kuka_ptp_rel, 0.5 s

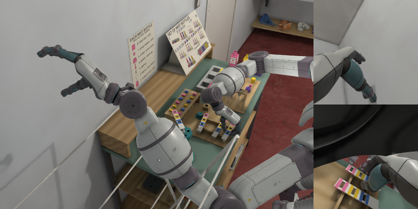R joints 93 27 -83 108 106 -99 -98, 480 5 51, -1 0 -100, -100 -1 1, 21, tips 22 37 153, 34 78 155, 9 78 154. L joints 83 56 -10 88 8 -29 33, 866 667 701, 91 37 -18, -20 0 -98, 119, tips 21 14 152, 30 -130 154, 6 -130 154. Torso joints 441. Camera 232 1080 1158, 42 -63 -65, -85 -53 -4

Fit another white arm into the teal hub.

R: PTP_REL {A1 1.80, A2 1.35, A3 4.60, A4 2.16, A5 3.81, A6 3.76, A7 12.68}
R: GRIP(5.6)
L: PTP_REL {A1 0.03, A2 0.02, A3 0.00, A4 0.07, A5 0.01, A6 -0.06, A7 0.00}
